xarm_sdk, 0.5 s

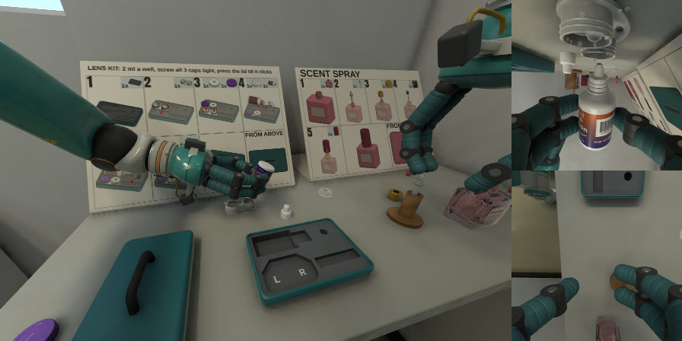R 313 -289 131, -1 0 -100, 100 6 -1, 32, tips 0 -25 145, 12 24 147, -12 24 147. L 467 -95 66, -13 -95 -27, 99 -14 0, 26, tips 0 21 145, 12 -21 146, -12 -22 146. Base. Head -14 26. Camera 194 -23 216, 87 -22 -44, -25 -97 0
right.set_servo_cartesian([313.2, -288.5, 130.6, -179.7, -0.1, 93.2])
right.set_gripper_position(216)
right.move_thumb(0.0, -25.1, 145.5)
right.move_index(11.5, 24.0, 146.7)
right.move_middle(-11.5, 24.0, 146.7)
left.set_servo_cartesian([467.2, -95.0, 66.4, -179.9, 74.1, 82.1])
left.set_gripper_position(173)
left.move_thumb(0.0, 21.3, 144.9)
left.move_index(11.5, -21.4, 146.4)
left.move_middle(-11.5, -21.5, 146.5)
base.move(0.0, 0.0, 0.0)
head.move(-14.2, 25.8)

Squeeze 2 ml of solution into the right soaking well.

right.set_gripper_position(217)
right.move_thumb(0.0, -25.9, 145.5)
right.move_index(11.5, 24.1, 146.7)
right.move_middle(-11.5, 23.7, 146.5)
left.set_servo_cartesian([467.2, -95.0, 66.4, -180.0, 74.1, 82.1])
left.set_gripper_position(75)
left.move_thumb(0.0, 8.8, 140.2)
left.move_index(11.5, -11.9, 143.4)
left.move_middle(-11.5, -12.0, 143.4)
head.move(-14.3, 25.7)
